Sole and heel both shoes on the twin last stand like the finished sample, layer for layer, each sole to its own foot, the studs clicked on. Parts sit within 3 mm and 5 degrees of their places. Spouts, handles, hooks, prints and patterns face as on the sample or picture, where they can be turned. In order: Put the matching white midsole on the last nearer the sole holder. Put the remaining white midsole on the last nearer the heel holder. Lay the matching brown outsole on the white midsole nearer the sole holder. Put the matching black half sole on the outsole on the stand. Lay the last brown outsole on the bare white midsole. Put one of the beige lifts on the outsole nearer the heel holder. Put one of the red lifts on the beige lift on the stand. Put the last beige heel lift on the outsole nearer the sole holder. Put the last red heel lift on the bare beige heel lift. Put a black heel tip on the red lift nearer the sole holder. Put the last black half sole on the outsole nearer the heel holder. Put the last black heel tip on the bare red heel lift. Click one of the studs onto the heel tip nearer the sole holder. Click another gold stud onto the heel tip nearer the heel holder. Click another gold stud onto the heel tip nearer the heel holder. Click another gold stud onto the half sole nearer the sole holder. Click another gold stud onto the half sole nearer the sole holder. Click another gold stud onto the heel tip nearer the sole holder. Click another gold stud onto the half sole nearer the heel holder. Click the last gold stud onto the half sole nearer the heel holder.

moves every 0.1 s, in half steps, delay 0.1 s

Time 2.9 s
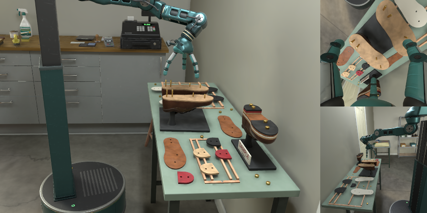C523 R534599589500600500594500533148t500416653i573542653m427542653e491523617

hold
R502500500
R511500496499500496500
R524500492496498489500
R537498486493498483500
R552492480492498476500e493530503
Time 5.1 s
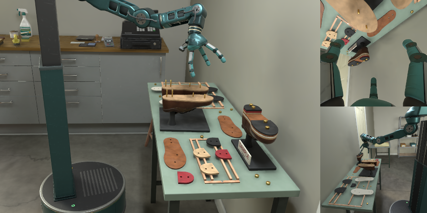C523 R562589579549585482583461541148t500417653i572541653m428542653e487544619

R501526579487476506500t500509500i491495500m509495500
R500532597484470510500t500507500i491495500m509495500
R497534605484466511500t500505500i491495500m509495500
R493532604486466514500t500505500i491495500m509495500
R489532602485466516500t500506500i491495500m509495500
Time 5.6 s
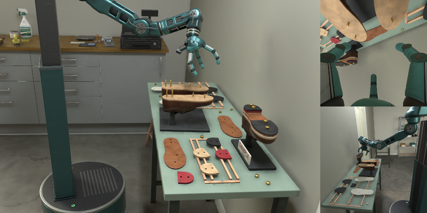C523 R561595600547587483573473563116t500432653i557533653m443533653e484557633

R487532599487466516500t500508500i497498500m504498500
R483532599489466516500t500508500i497498500m504498500
R479530598491466517500t500508500i496498500m503498500
R476530595491466519500t500498500i497498500
R472532593493464519500t500502500i491495499m509495499
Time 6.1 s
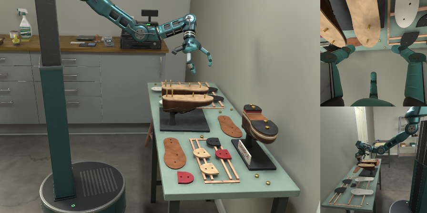C523 R558603624539591486555489583099t500441653i550529653m451528653e480566648

R469532590493464519500t500501500i499499500m501499500
R467532588495466519500t500505500
R463534587495466519500
R459536586497464520500
R455538584499464520500
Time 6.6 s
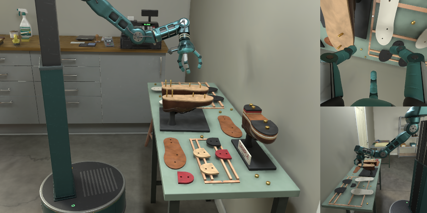C523 R549612650525596491523503597090t500445653i546526653m454526653e475571660

R454538581499464518500
R450542581499464518500
R446546578501464516500
R442550577501464516500
R439552575502464514500
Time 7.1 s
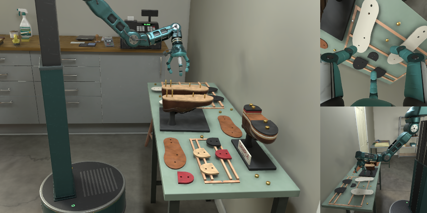C523 R535623672511599495489506599090t500446653i546527653m454527653e466577669

R439554575502466512500
R437556571504468513500
R438560569504468511500
R438562565503468509500
R441560561501470504500
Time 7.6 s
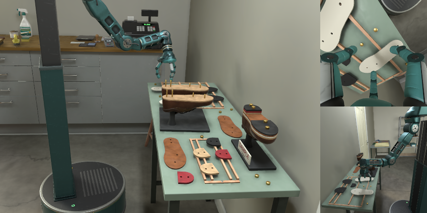C523 R519638691500600499459501591090t500446653i546527653m454527653e455583674

R446554554502476502500
R459542540502484502500
R478526525502490500500
R490512509
R498504502502498500500
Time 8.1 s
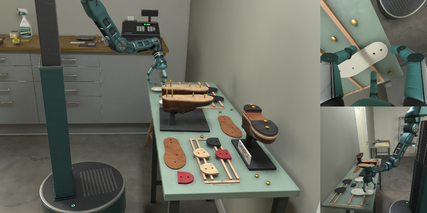C523 R507650704498600499442499582090t500446653i546527653m454527653e447587677

hold
hold
R500510502500502500500
R497524506500504502500
R497534508
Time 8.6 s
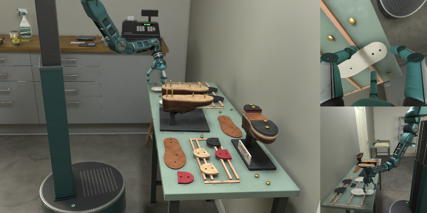C523 R506652704498600500442499581090t500446653i546527653m454527653e447587677

R499536504
R500532500
R500524500
hold
hold
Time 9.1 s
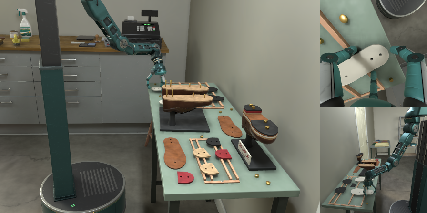C523 R506660705497600500443498582090t500446653i546527653m454527653e449585679

R500500500
Rt500502500i498499500m502499500
Rt500508500i493496500m507496500
Rt500511500i491495500m510494500
Rt500505499i494496499m506496499
Rt500510498i486492497m514492497
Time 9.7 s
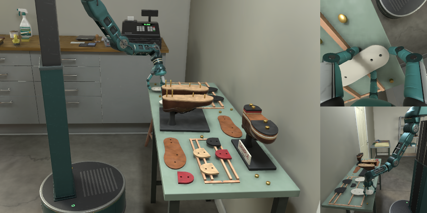C523 R506661705497600500443498582079t500452653i541524653m458524653e449585679

Rt500517496i478487494m522487494
Rt500518496i478487494m522487494
R500496500t500518496i481489494
R500490500i484491495
R500482500i485491496m520487494
